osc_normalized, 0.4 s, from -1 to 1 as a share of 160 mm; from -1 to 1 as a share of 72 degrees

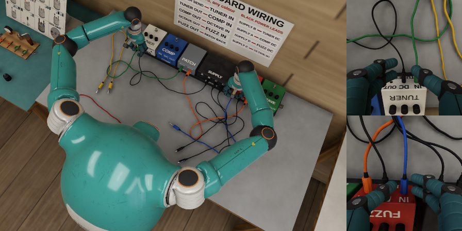R 587 -213 890, 6 -1 -100, -10 99 -2, 22, tips 0 -21 146, 12 19 146, -12 19 146. L 537 291 935, 0 1 -100, 7 100 1, 21, tips 0 20 145, 12 -19 146, -12 -19 147. Base. Camera -135 -241 2087, 37 17 -91, 49 -87 4

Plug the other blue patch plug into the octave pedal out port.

[-0.387, 0.246, 0.142, -0.002, 0.014, 0.249, 0.66, 0.000, 0.008, -0.006, 0.000, 0.000, 0.000, 0.000, 0.000, 0.000, 0.000, 0.000, 0.000, 0.000, 0.000, 0.000, 0.65, 0.000, 0.000, 0.000, 0.000, 0.000, 0.000, 0.000, 0.000, 0.000, 0.000, 0.000, 0.000]
